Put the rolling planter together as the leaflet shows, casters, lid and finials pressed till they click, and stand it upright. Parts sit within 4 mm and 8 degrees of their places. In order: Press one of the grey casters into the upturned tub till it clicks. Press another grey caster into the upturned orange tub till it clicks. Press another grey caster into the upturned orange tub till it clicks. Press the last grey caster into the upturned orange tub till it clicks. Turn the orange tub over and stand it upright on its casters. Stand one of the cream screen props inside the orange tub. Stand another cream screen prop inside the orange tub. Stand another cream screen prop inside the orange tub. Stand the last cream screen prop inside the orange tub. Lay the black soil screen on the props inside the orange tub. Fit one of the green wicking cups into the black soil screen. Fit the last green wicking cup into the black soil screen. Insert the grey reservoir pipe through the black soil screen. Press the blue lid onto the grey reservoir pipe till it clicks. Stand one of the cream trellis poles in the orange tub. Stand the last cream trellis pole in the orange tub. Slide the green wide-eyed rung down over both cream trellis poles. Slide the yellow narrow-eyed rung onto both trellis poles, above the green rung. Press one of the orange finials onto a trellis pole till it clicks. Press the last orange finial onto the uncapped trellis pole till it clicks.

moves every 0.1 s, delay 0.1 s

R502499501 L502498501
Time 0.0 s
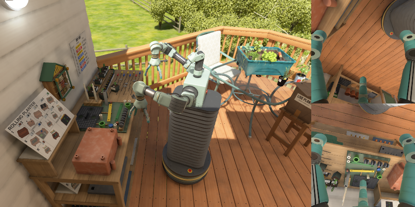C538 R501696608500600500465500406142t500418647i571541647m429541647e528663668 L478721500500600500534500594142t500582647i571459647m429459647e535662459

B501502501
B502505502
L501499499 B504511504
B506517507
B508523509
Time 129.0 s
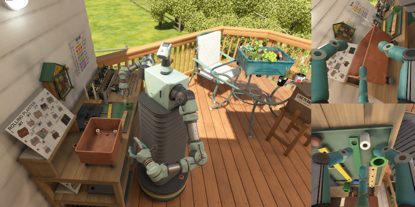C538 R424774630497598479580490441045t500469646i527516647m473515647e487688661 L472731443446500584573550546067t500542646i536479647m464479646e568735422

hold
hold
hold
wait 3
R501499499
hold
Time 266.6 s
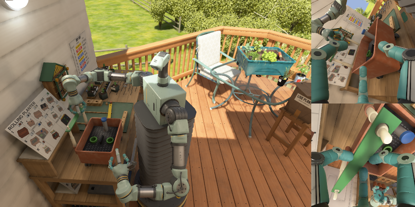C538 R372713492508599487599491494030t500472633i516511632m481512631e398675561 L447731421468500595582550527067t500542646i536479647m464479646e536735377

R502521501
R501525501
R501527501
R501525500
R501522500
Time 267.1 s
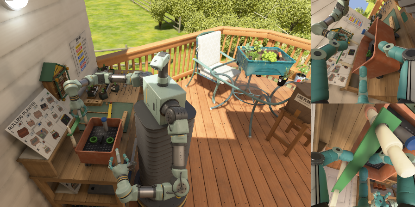C538 R372724492509599487599491494030t500472633i516511632m481512631e398681561 L447731421468500595582550527067t500542646i536479647m464479646e536735377

R501517501
R501511501
R501506501
hold
hold
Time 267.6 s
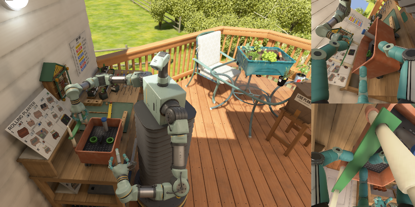C538 R372729492508599487599491494030t500472633i516511632m481512631e399684562 L447731421468500595582550527067t500542646i536479647m464479646e536735377

hold
Rt500507496i498496498m500497499
Rt500502499i500498500m500499500
R502499501t500499500i501500500m499500500
Rt500497500i502501500m498501500
Rt500497500i503501500m497502500
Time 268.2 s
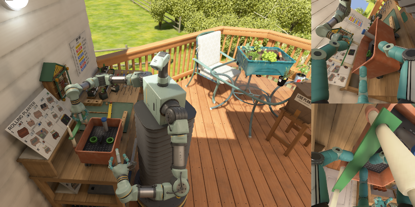C538 R372729492508599487599491494032t500471633i516512633m481512631e399685562 L447731421468500595582550527067t500542646i536479647m464479646e536735377

Rt500496500i504502500m496502500
Rt500494504i512506503m491505504
Rt500497502i511505503
Rt500499502i509503503
Rt500501500m497501501
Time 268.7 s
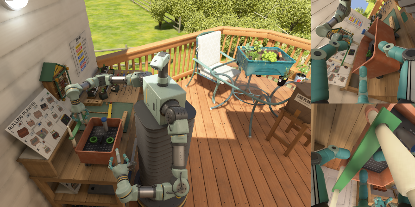C538 R373729492508599487599491494051t500465635i528517635m472517635e399685562 L447731421468500595582550527067t500542646i536479647m464479646e536735377

Rm498500501
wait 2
Rt500499501
hold
Rt500500501
hold
R501493501
R501483501
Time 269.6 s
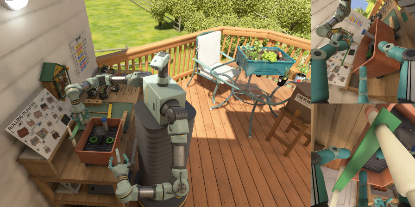C538 R373729492508599487599491494054t500465636i530518636m470517636e399684562 L447731421468500595582550527067t500542646i536479647m464479646e536735377

R501470501
R501459500
R502449502t500502499i498499500m502499500
R502441506t500504498i495497498m505497498e498464496
R504442518501499501500t500501499i499499499m502499499e501466505
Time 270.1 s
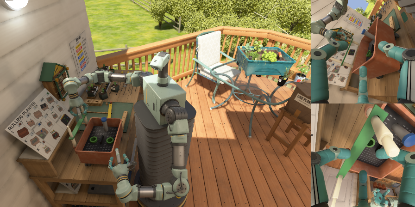C538 R373712492508599487599491494050t500467635i528517636m471516636e398673561 L447731421468500595582550527067t500542646i536479647m464479646e536735377

R508452536501498501500t500502499i496498499m504498499e506471522
R511466553501498501500t500505498i494496497m506497497
R513478564501498501500t500499499i502501499m498501499
R513487569501498501500t500497500i504502500m496502500
R513493569502498501500
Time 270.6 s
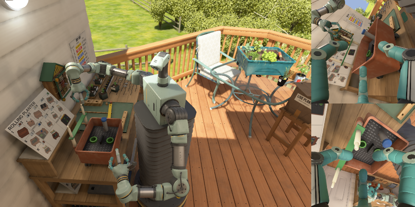C538 R376697514506599489600493497046t500468634i527515634m473515634e404664578 L448731421468500595582550527067t500542646i536479647m464479646e536735377

R514496569502498500500
R514499568502498500500
R514501568502497501500
R514504568
R514506568502498501500
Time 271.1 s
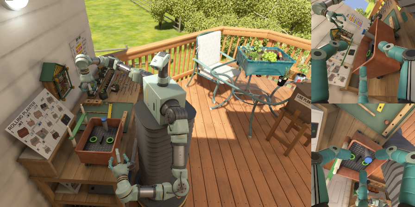C538 R381697544505599491600495500050t500467634i529516634m471516634e418664601 L447731421468500595582550527067t500542646i536479647m464479646e536735377

R514510567502498501500
R513513566
R513517565501498501500
R513523563502498501500
R513529560502497501500
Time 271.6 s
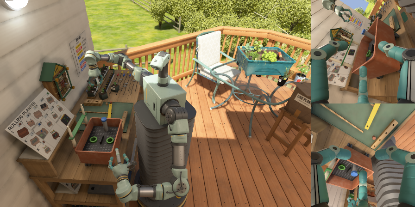C538 R386704573504600493600496503050t500467634i529516634m471516634e436668618 L447731421468500595582550527067t500542646i536479647m464479646e536735377

R512535556502497501500
R511542551502498501500
R510549544502498501500
R508554537502498501500
R507559530502498502500
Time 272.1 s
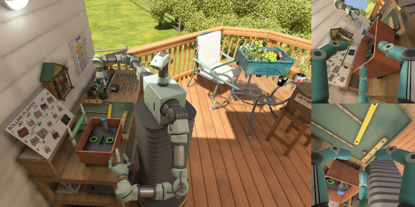C538 R390723594504600496600497507050t500467634i529516634m471516634e452672627 L447731421468500595582550527067t500542646i536479647m464479646e536735377

R506562524
R505564518501498502500
R504565513501498502500
R503566509501498502500
R503566506502498502500
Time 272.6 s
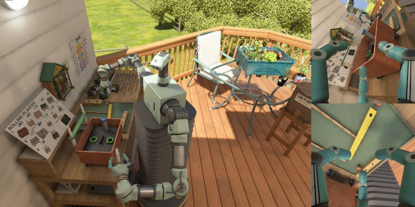C538 R392752602502600498600498510050t500467634i529516634m471516634e454673628 L447731421468500595582550527067t500542646i536479647m464479646e535735377

R503563504
R502557503501498502500
R502550502
R502544501501499502500
R502533500501499501500
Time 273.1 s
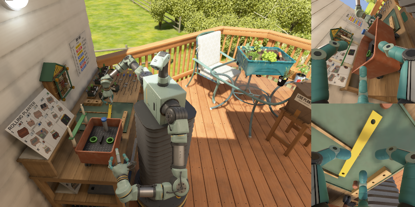C538 R392775604501600499599499512050t500467634i529516634m471516634e447675624 L447731421468500595582550527067t500542646i536479647m464479646e535735377

R501518500
R501506500
hold
hold
hold
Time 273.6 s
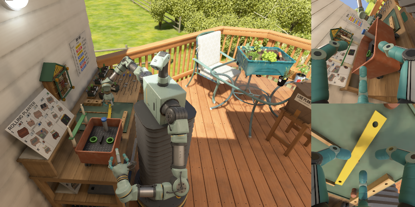C538 R392782604500600500599500512050t500467634i529516634m471516634e443677622 L447731421468500595582550527067t500542646i536479647m464479646e536735377

hold
hold
R501498498
hold
R500498498
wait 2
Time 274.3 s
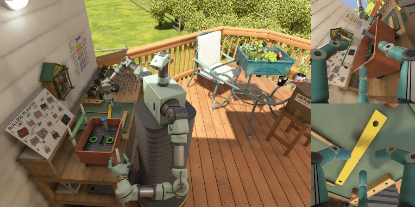C538 R392782604500600500599500512050t500467634i529516634m471516634e443677622 L447731421468500595582550527067t500542646i536479647m464479646e536735377

hold
R502508500
R503519500
R503527500
R502527500
R501522500
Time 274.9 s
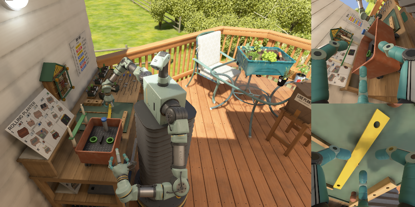C538 R392789604500600500599500513050t500467634i529516634m471516634e438680619 L447731421468500595582550527067t500542646i536479647m464479646e536735377

R502517500
R502510500
R502505500
hold
hold
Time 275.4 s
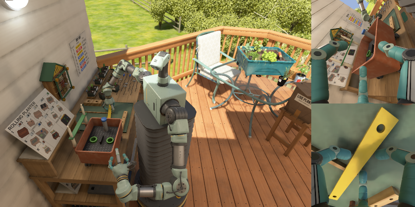C538 R393796604500600500599500512050t500467634i529516634m471516634e436682617 L447731421468500595582550527067t500542646i536479647m464479646e536735377

hold
Rt500506498i496498498m504498498
hold
R501499499t500504499i496498499m504498499
Ri495497500m504497500
Rt500495501m504498500
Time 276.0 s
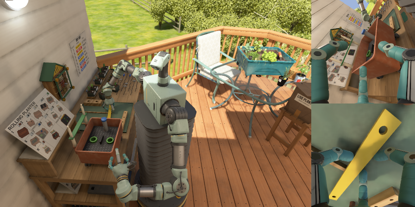C538 R392796604500600500599500513042t500472633i525515633m475515632e436682617 L447731421468500595582550527067t500542646i536479647m464479646e536735377

Ri495497500m504497500
Ri495497500m499500500
Rt500499500i495497500
Ri495497500
R501498500i495497500m499501500
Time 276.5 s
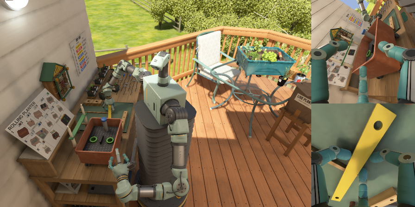C538 R392796604500600500599500513037t500467634i518510633m477513633e436682617 L447731421468500595582550527067t500542646i536479647m464479646e536735377

Ri495497500
Ri495497499
Rt500502499i498499498m502499499
Rt500505498i497498496m505497497
Rt500507497i495496495m508495496
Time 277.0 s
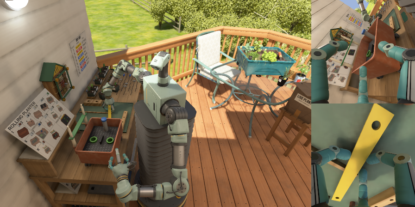C538 R392796604500600500599500513033t500467633i512508632m477513632e436682617 L447731421468500595582550527067t500542646i536479647m464479646e536735377

Rt500507498i494495496m507496497
Rt500506498m505497498
Rt500506497i496494498
hold
Rt500506497m501498500
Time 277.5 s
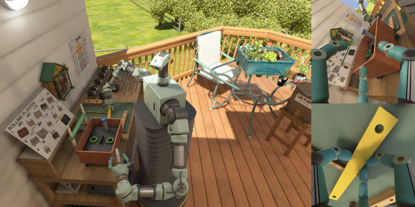C538 R392796604500600500599500513025t500469632i509508631m484510630e436682617 L447731421468500595582550527067t500542646i536479647m464479646e536735377

Ri498493497
hold
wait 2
Rt500507497i498492497m500498499
hold
hold
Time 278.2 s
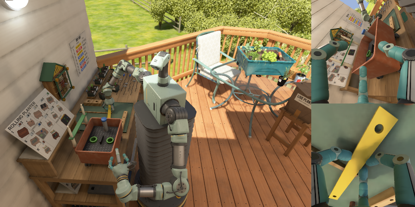C538 R392796604500600500599500513025t500469632i510508631m484510630e436682617 L447731421468500595582550527067t500542646i536479647m464479646e536735377

hold
R501494500t500506497i499491497
R501488499
R501477499
R501467499
R502458500500501500500
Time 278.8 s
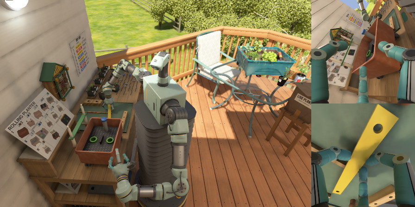C538 R392791604500600500599500513026t500468633i511507631m484509630e439680620 L447731421468500595582550527067t500542646i536479647m464479646e536735377

R501451499
R501443499500502500500
R501437497
R501434496500502500500
R501434494
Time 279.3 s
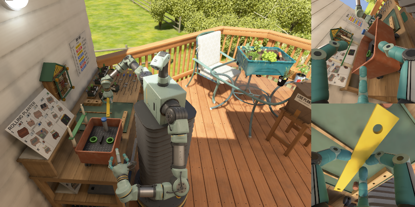C538 R392771603500600500599500511026t500468633i511507632m484509630e448675625 L447731421468500595582550527067t500542646i536479647m464479646e536735377

R500434493500502499500e514495506
R500434491500502499500e509497504
R500434487500502499500e504499502
R499435483500502500500i498493497m499498500
R499437478500502500500
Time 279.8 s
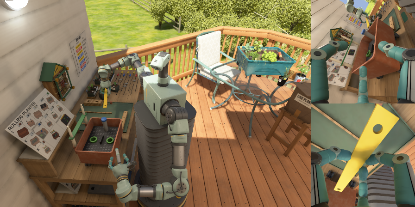C538 R392740599500600500600500508026t500468633i511507632m484509630e456672628 L447731421468500595582550527067t500542646i536479647m464479646e535735377

R498439473500502500500
R497443466500502499500
R496448461500502499500
R495454454500502499500
R494459449500502500500
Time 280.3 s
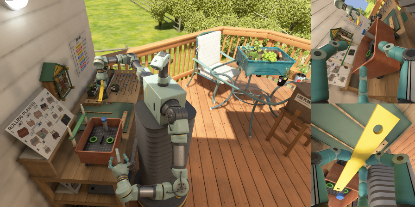C538 R390716586500600500600500505026t500468633i511507632m484509630e446670624 L447731421468500595582550527067t500542646i536479647m464479646e535735377

R493465444500502500500
R493471441500502500500e454493468
R493476439500502500500e454491465
R493480437500502500500e456490463
R493484436500502500500
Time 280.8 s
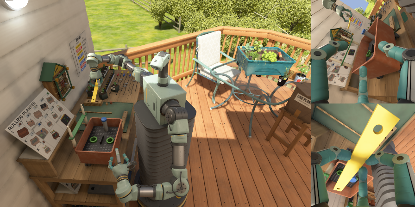C538 R386703564500600500600500502026t500468633i511507632m484509630e430669614 L447731421468500595582550527067t500542646i536479647m464479646e536735377

R492487436500502500500e458490455
R492490436i498494497m498497499e461490453
R492492436499502500500e464487450
R493494435499502500500e467489449
R492494435
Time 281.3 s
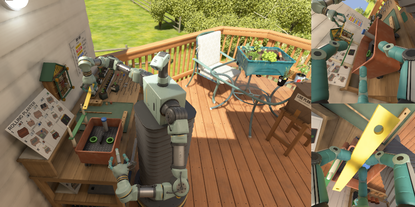C538 R383699536500600501600500499026t500468633i510507631m483509630e413664595 L447731421468500595582550527067t500542646i536479647m464479646e536735377

R492495436499502501500
R492497439
R493498444500502500500
R494498451
R496498461
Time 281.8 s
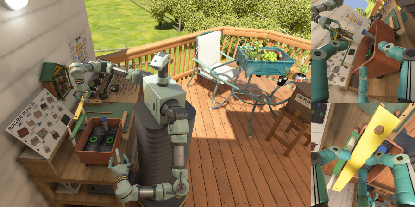C538 R379697509500600500600500496026t500468633i510507631m483509629e402661572 L447731421468500595582550527067t500542646i536479647m464479646e536735377

R497498471499501501500
R499498483
hold
R501499498
hold
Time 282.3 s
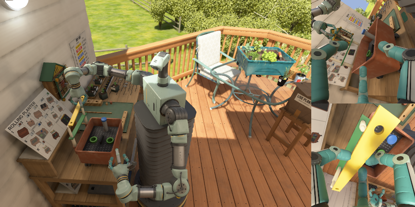C538 R377697496500600500600500495026t500468633i510507631m483509629e399660560 L448731421468500595582550527067t500542646i536479647m464479646e536735377

R501499501
hold
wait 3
R501499503
hold
hold
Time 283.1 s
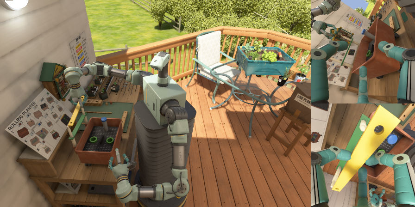C538 R377697497500600500600500495026t500468633i510507631m483509629e399660561 L447731421468500595582550527067t500542646i536479647m464479646e536735377

hold
hold
R498502497496501500500
R495505494492501500500
R493507492490501499500
R493507493490501499500
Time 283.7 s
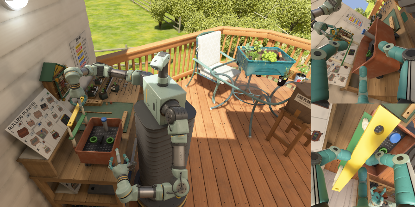C538 R376698495500600495600500494026t500468633i510507631m483509629e398662561 L448731421468500595582550527067t500542646i536479647m464479646e536735377

R494507494491501499500
R496507495493501500500
R498507497
R500507498
R501508500499500500500
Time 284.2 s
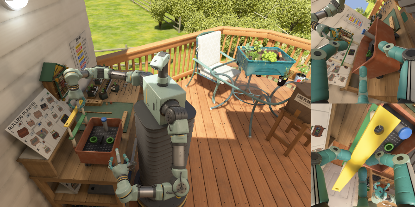C538 R373702492501599484600498493026t500468633i510507631m483509629e398669562 L447731421468500595582550527067t500542646i536479647m464479646e536735377

R501509500
R501511501
R501513501
R501514501
R501511501
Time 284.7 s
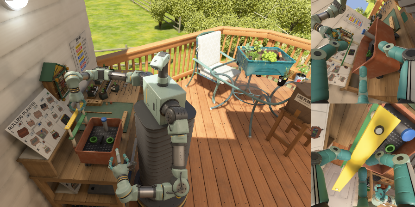C538 R373708492501599484600498493026t500468633i510507631m483509629e398673563 L447731421468500595582550527067t500542646i536479647m464479646e536735377

R501507501
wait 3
Rt500504498i499497499m499499500
Rt500500499i499500500m501500500
Rt500499501i501501500m499501500
Rt500498504i503501500m497501500
